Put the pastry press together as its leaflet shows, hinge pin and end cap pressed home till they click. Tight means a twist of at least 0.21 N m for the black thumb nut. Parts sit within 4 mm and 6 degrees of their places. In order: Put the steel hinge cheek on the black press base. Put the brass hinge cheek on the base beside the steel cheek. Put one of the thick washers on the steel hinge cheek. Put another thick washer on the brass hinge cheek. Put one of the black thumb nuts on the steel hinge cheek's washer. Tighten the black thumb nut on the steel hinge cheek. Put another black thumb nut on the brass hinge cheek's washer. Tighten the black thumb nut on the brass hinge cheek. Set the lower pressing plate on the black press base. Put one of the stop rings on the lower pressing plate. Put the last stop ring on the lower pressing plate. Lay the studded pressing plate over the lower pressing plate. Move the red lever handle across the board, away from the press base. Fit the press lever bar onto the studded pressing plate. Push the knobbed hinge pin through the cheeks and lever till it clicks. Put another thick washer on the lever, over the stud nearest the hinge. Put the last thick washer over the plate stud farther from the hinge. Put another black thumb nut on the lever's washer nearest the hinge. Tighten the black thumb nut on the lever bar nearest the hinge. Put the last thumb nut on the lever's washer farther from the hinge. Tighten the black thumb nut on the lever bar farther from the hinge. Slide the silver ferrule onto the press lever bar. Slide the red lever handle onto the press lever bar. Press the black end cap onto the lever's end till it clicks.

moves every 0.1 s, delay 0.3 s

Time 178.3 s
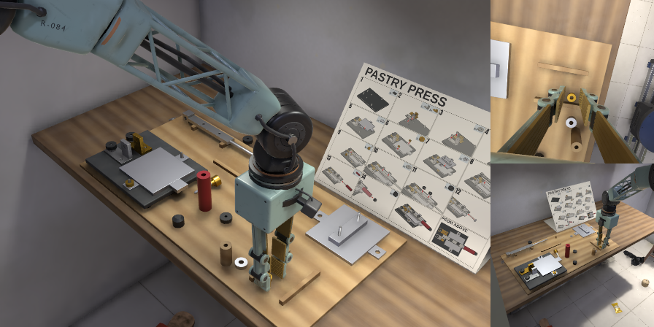C537 R511699432500600500431500428033e422546396

R500500500500501500490
hold
hold
hold
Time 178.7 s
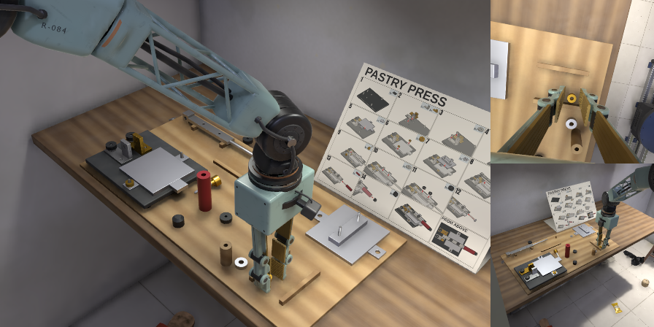C537 R511700432500600500431500428033e422546396

R500500500500500500495
hold
hold
hold
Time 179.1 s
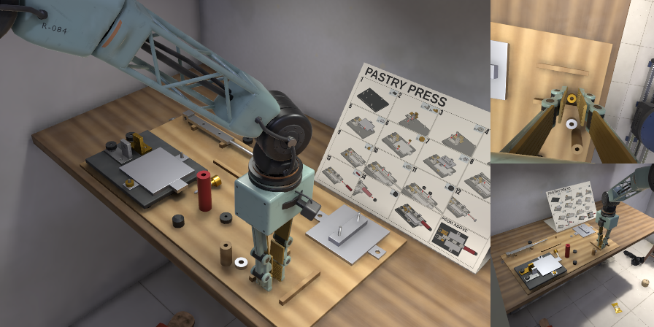C537 R511700432500600500430500428021e422547396

R500500500500500500490
R500500500500500500490
R500500500500500500490
hold
hold
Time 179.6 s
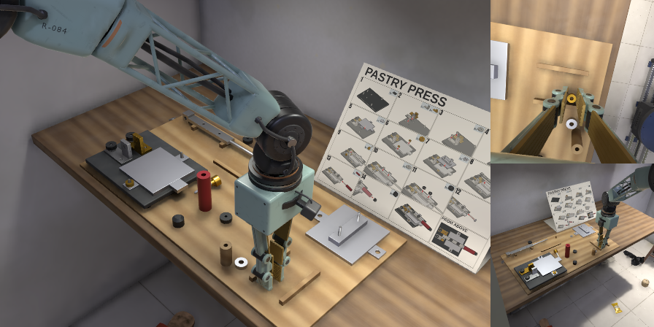C537 R511700432500600500430500428019e422547396

hold
R499492502500499500500
R497483505500498500500
R491476515500494500500
R486474527499489500500
R479469541499485500500
